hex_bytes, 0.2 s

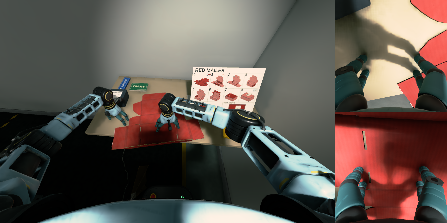R -1 602 353, 0 100 1, -98 0 -18, 112, tips 19 -66 131, 19 66 131, -19 66 132, -19 -65 131. L -317 604 409, 0 100 0, 92 0 -38, 98, tips 18 56 131, 19 -58 131, -19 -59 131, -19 58 131. Base. Head 0 52. Camera 617, 0 79 62, 100 0 0

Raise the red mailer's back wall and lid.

80080080080080080018E8008008008008008008008008008008008008018117DA80080080015B80A80C800800800800800800800800800800800800800800800
